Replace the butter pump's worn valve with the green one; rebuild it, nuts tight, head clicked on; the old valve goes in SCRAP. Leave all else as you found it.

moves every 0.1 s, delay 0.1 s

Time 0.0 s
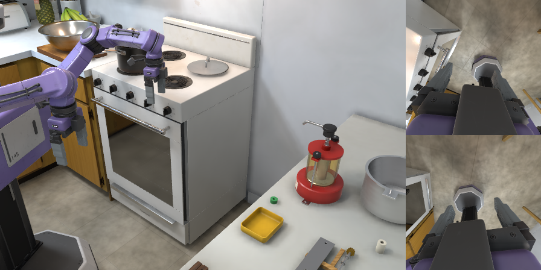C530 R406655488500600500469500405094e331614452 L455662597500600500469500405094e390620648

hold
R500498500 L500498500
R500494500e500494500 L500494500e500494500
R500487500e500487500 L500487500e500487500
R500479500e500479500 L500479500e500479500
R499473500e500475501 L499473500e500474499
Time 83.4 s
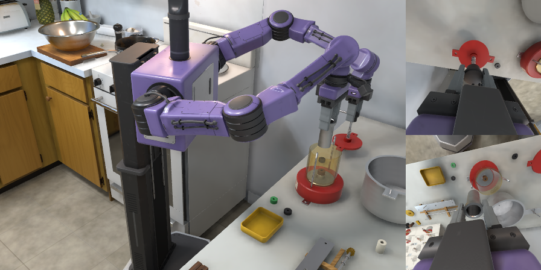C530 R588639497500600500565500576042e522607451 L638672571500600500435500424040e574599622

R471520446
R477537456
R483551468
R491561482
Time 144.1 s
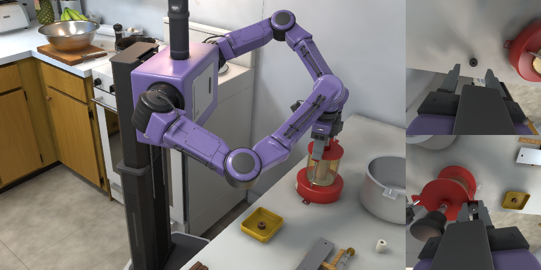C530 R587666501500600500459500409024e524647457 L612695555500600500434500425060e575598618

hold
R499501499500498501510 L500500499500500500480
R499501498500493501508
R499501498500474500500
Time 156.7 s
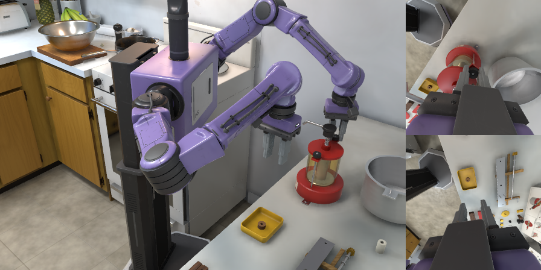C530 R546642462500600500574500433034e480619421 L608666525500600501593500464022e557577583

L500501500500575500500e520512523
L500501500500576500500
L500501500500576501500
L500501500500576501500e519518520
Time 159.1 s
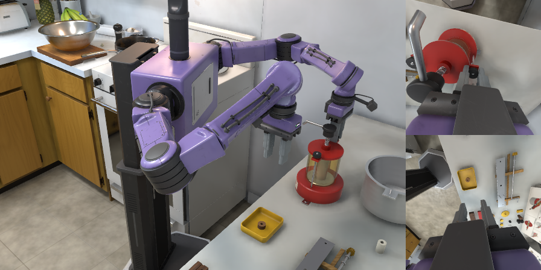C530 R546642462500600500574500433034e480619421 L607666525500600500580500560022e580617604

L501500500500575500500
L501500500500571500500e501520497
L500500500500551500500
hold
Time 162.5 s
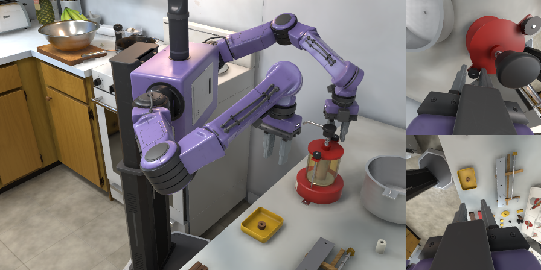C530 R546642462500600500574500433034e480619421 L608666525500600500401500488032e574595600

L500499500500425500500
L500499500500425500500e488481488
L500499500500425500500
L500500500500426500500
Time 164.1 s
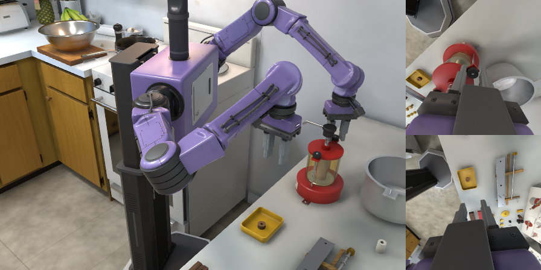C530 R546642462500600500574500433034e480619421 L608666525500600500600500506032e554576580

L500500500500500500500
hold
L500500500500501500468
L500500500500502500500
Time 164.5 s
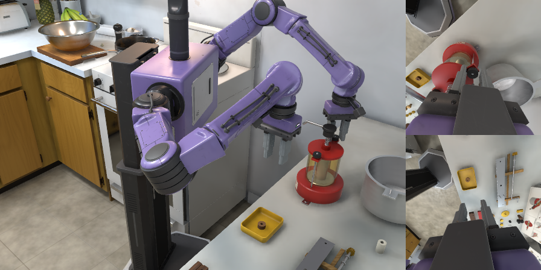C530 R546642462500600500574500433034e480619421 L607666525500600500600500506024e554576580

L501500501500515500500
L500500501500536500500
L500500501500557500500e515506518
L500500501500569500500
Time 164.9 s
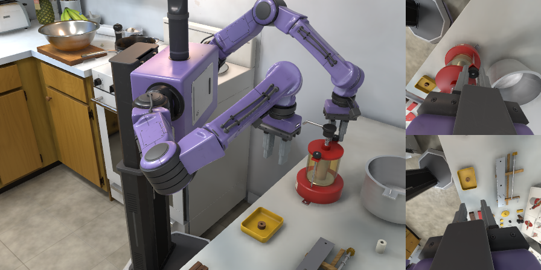C530 R546642461500600500574500433034e480619421 L607666525500600500596500473023e557577583

L500500501500573500500
L500500501500574500500e519513522
L500500501500574500500
L500500500500575500500
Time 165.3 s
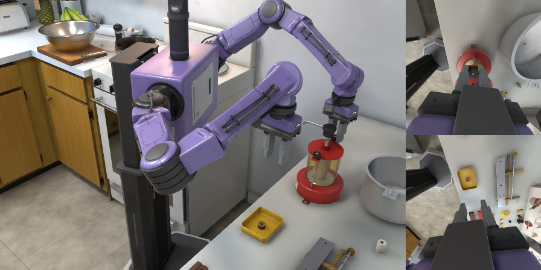C530 R546642461500600500574500433034e480619421 L607666525500600500542500409023e563581590

L500500500500575500500e518519519
L500500500500575500500
L500500500500575500500
L500500500500575500500e515521515
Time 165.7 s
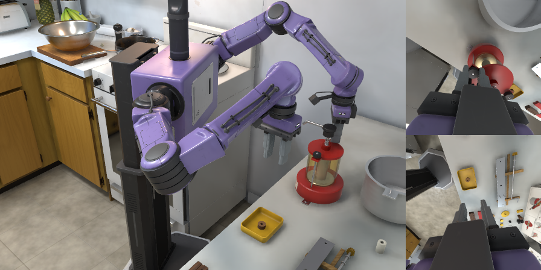C530 R546642462500600500574500433034e480619421 L607666525501600500457500410023e569587596

L500500500500575501500
L500500500500574501500e514524512
L500500500500574500500
L500500500500575500500e511523510
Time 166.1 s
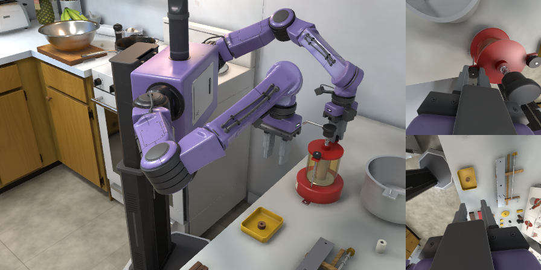C530 R546642462500600500574500433034e480619421 L607666525500600500403500476023e573594600

L500500500500575500500
L500500500500575500500e509523508
L500500500500575500500
L500500500500575500500e508524506
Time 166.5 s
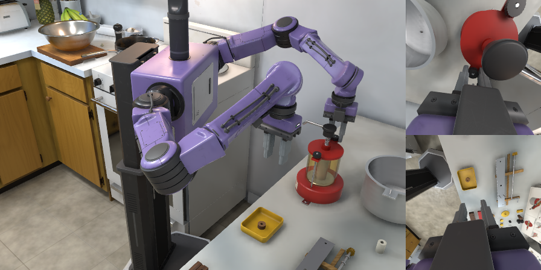C530 R546642462500600500574500433034e480619421 L608666525500600500420500559023e576602603

L500500500500575500500
L500500500500575500500
L499500500500575500500e505521502
L499500500500575500500
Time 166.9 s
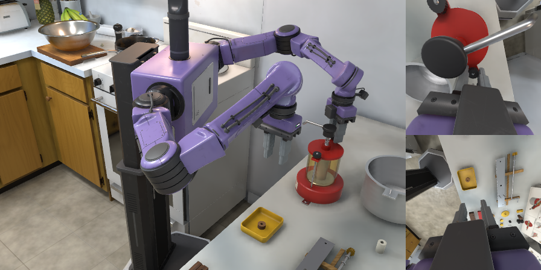C530 R546642462500600500574500433034e480619421 L608666525500600500495500600023e578609604

L499499500500574500500e504523502
L499499500500575500500
L500499500500575500500e503523499
L500499501500575500500
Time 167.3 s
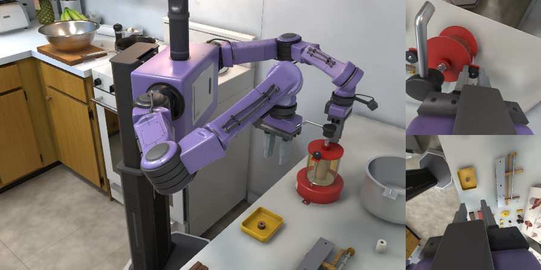C530 R546642462500600500574500433034e480619421 L608666525500600500573500568023e580616605

L500499501500575500500e502521497
L500499501500575500500
L500499501500562500500e501518497
L500499501500538499500
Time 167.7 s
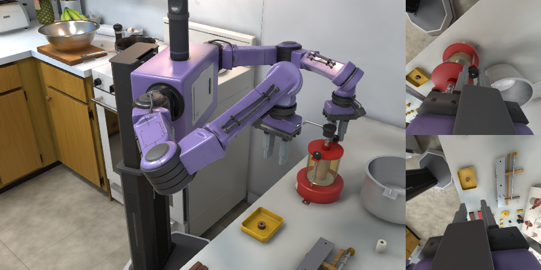C530 R546642461500600500574500433034e480619421 L607666525500600500599500489023e580623604

hold
hold
hold
hold
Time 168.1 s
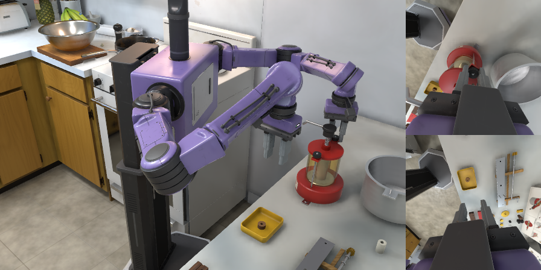C530 R546642461500600500574500433034e480619421 L607666525500600500597500475023e580625604

L500499501500499500510
L500499501500494500508
L500499500500474500500
L500500500500452499500e500486501
L500500499500435499500
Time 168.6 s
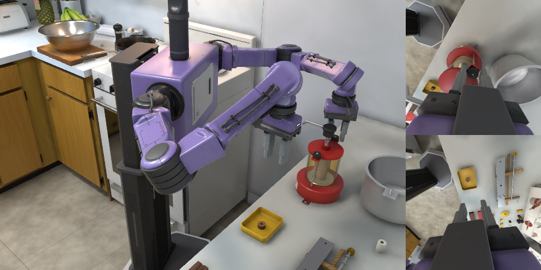C530 R546642462500600500574500433034e480619421 L608666526500600500600500490031e580622604

L499500500500428500500e499481502
L499500500500426500500
L500500501500426500500e498481500
L500500500500425500500
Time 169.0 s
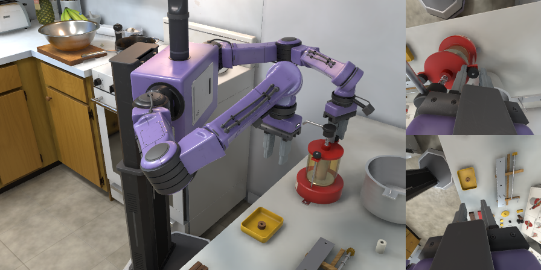C530 R546642462500600500574500433034e480619421 L607666525500600500574500567031e580615604

L500500500500425500500e496480501
L500499500500425500500
L500499500500425500500e496481497
L500499500500425500500
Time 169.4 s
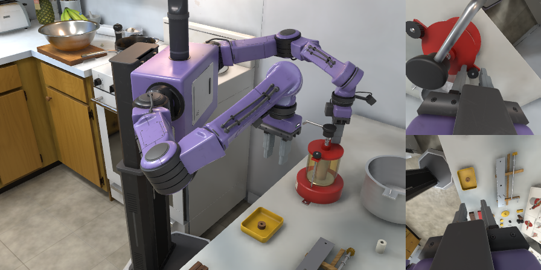C530 R546642462500600500574500433034e480619421 L607666525500600500496500600031e578608604

L500500500500425500500
L500500501500426500500e493477496
L500500501500426500500e493479495
L500499500500425500500
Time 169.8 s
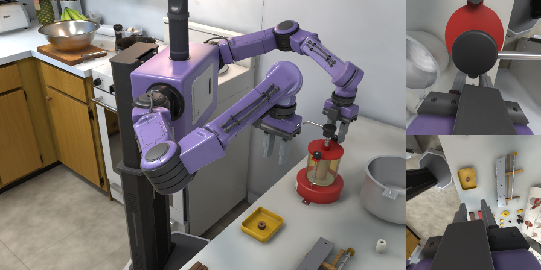C530 R546642462500600500574500433034e480619421 L607666525500600500420500561031e576601603

L500499500500425500500e492480493
L500499500500425500500
L500500500500425500500
L500500500500425500500e489479489
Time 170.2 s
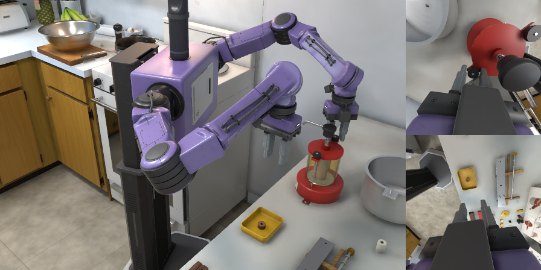C530 R546642462500600500574500433034e480619421 L608666525500600500403500477031e573593600

L500500500500425500500
L500499500500426500500e487481488
L500499501500426500500
L500499500500425500500e485482485
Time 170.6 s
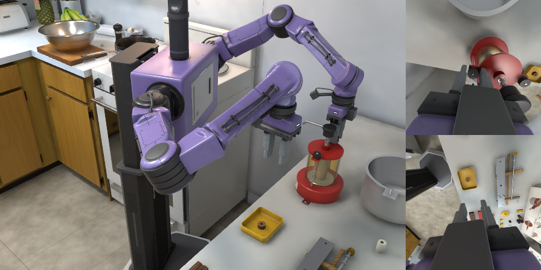C530 R546642462500600500574500433034e480619421 L607666525500600500455500411031e568586595

L500500500500425500500
L500500500500425500500
L500500500500425500500e483485481
L500499500500425500500
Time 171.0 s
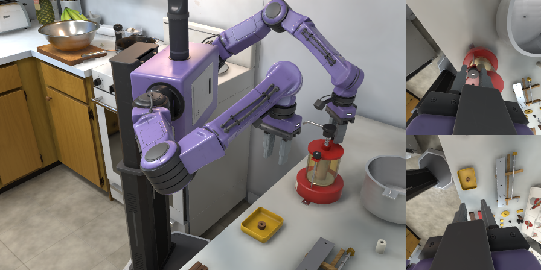C530 R546642462500600500574500433034e480619421 L607667525500600500541500409031e562580589

L500499500500426500500
L500499501500426500500e481489479
L500500500500430499500
L500500500500450499500
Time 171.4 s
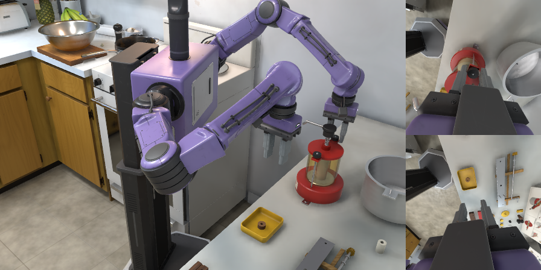C530 R546642462500600500574500433034e480619421 L607666525500600500593500462031e558577584

L500500500500473500500
hold
hold
hold
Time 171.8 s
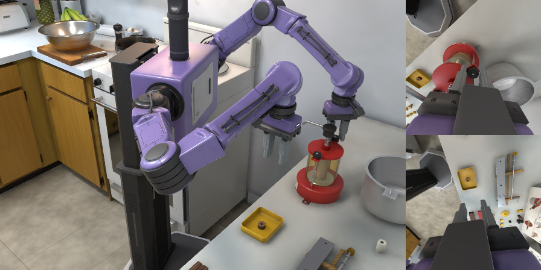C530 R546642462500600500574500433034e480619421 L607666525500600500600500506031e554576580

hold
L500499500500501500468
L500499500500506500500
L500500500500525500500e508502509
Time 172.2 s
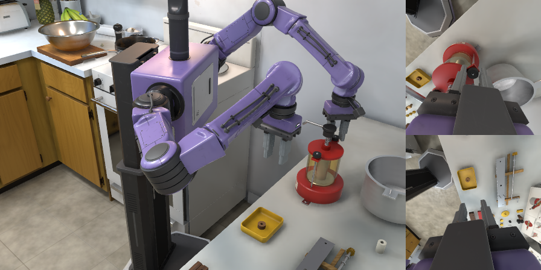C530 R546642462500600500574500433034e480619421 L607666525500600500600500506024e554576580

L500500500500547500500
L500500500500565500500e518508521
L500500500500572500500
L500500500500574500500
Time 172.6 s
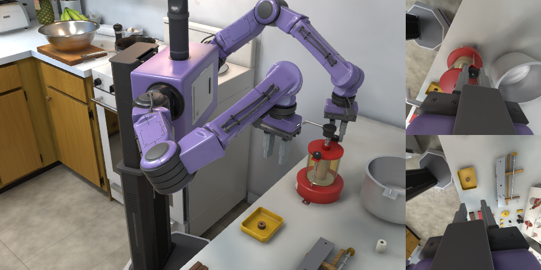C530 R546642462500600500574500433034e480619421 L608666525500600500588500453023e559578586

L499500500500574500500e519515522
L499500500500575501500
L499500500500575501500
L499499500500575501500e517519519
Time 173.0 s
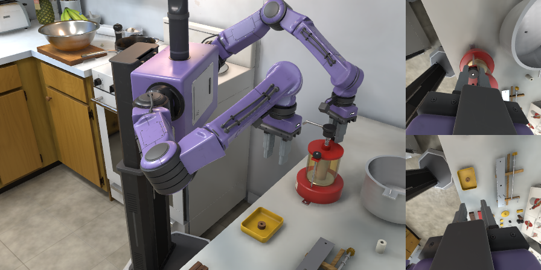C530 R546642462500600500574500433034e480619421 L608666525501600500532500405023e564582591

L499499500500575501500
L499499500500575501500e516522516
L499499501500575501500
L499499501500574500500e514522513
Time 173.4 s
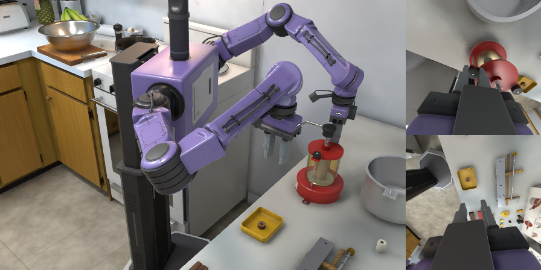C530 R546642462500600500574500433034e480619421 L608666525500600500438500422023e571590598

L499499501500574500500
L499499501500575500500
L499499501500575500500e510522510
L500499501500575500500
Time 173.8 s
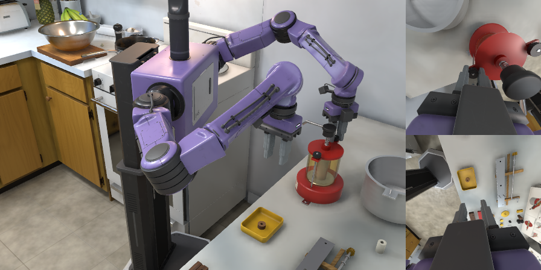C530 R546642461500600500574500433034e480619421 L607666525501600500400501498023e574597601

L500499501500575500500e509524507
L500499501500575500500
L500499501501575500500e507523504
L500499501501575500500
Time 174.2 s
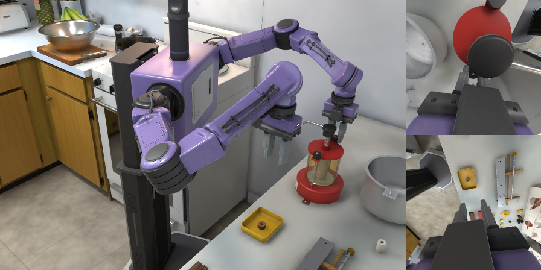C530 R546642461500600500574500433034e480619421 L607667525500600500435500576023e577605604

L500499501501575500500e506523502
L500499500500575500500
L500499500500575500500
L500499500500575500500e503520501
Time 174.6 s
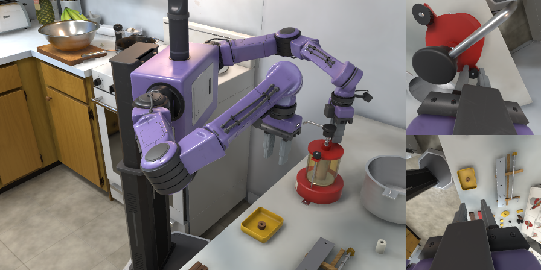C530 R546642461500600500574500433034e480619421 L607667525500600500517500599023e579612605

L500499500501575500500
L500499500501575500500e502522499
L500499500500575500500
L500499500500575500500e502523497
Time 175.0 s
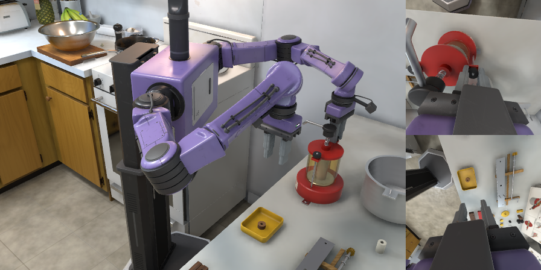C530 R546642462500600500574500433034e480619421 L607667525500600500587500550023e580619604

L500499500500571500500
L500499500500550500500
L500499500500527500500
hold
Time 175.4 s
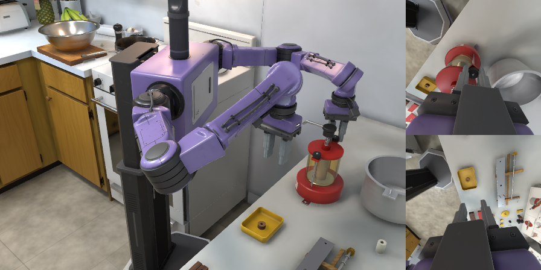C530 R546642462500600500574500433034e480619421 L608667525500600500598500479023e580624604

hold
hold
hold
L500499500500499500510
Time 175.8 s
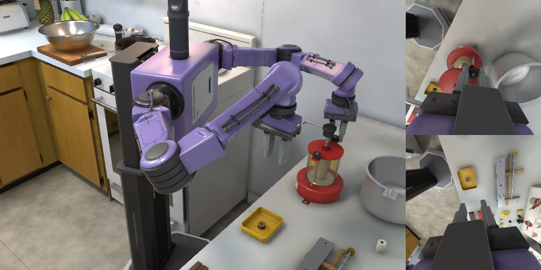C530 R546642462500600500574500433034e480619421 L608667525500600500597500475023e580624604

L500499500500494500509
L499499500500474500500e500495500
L499500500500453500500
L499500500500436500500
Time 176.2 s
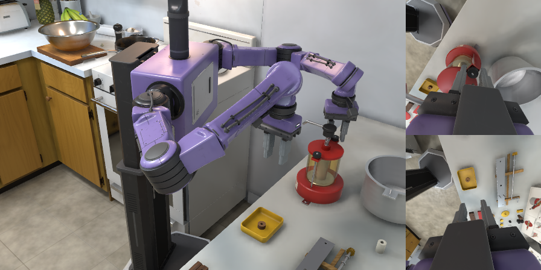C530 R546642462500600500574500433034e480619421 L607666525500600500600500499032e580623604

L500500500500429500500e499482501
L500499500500426500500
L500500500500425500500
L500499501500425499500e497479502
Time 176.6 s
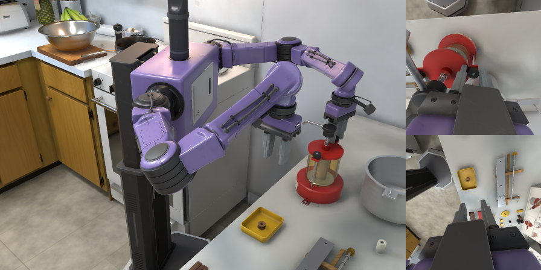C530 R546642462500600500574500433034e480619421 L607666525500600500567500574032e580616604

L500500501500425499500
L500499500500425500500
L500499500499425500500e496479498
L500499500500425500500
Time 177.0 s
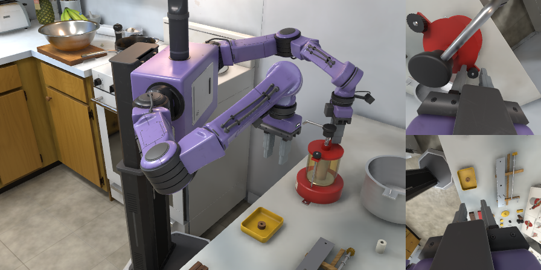C530 R546642462500600500574500433034e480619421 L607666525500600500485500599032e578608604

L500500500500425500500e495482497
L500500500500425500500
L500500500500425500500
L500499500500425500500e492479494
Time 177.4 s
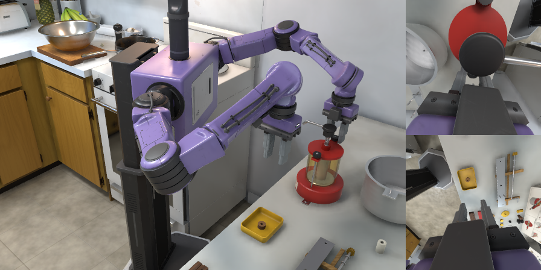C530 R546642462500600500574500433034e480619421 L607666525500600500420500561032e577603603

L500499501500425500500
L500499500500425500500
L500499500500426500500e490479490
L500499500500426500500
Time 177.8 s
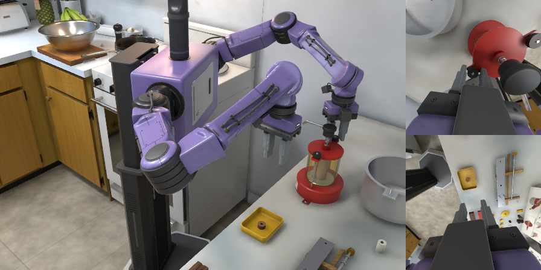C530 R546642462500600500574500433034e480619421 L607666525500600500406500467032e573593600

L500500500500425500500e489481489
L500500500500425500500
L500500501500425500500
L500499501500425500500e485481485
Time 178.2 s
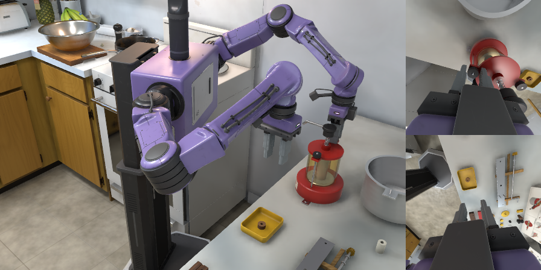C530 R546642462500600500574500433034e480619421 L607666525500600500465500406032e568587595

L500499500500425500500
L500500500500426500500
L500500500500426500500e483485481
L500500500500425500500
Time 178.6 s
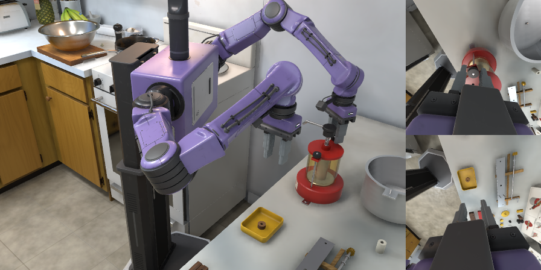C530 R546642462500600500574500433034e480619421 L607666525500600500550500413032e563581589

L500499500500425500500e483488480
L500499500500425499500
L500499500500430499500
L500500500500450500500
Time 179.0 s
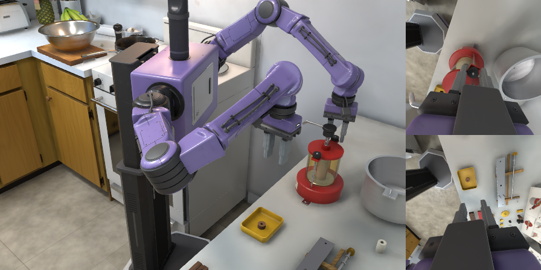C530 R546642462500600500574500433034e480619421 L607666525500600500598500483032e556576582

L500500500500473500500
hold
L501500501
hold
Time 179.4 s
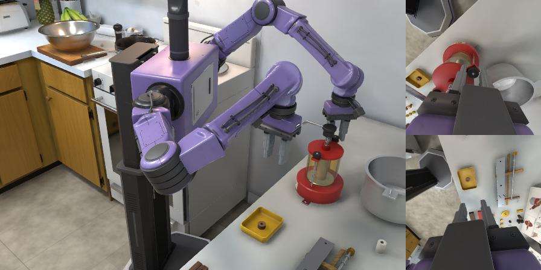C530 R546642462500600500574500433034e480619421 L607666525500600500600500507032e554576580

hold
L499500500500502500468e503501503
L499500500500506500500
L500500500500526500500
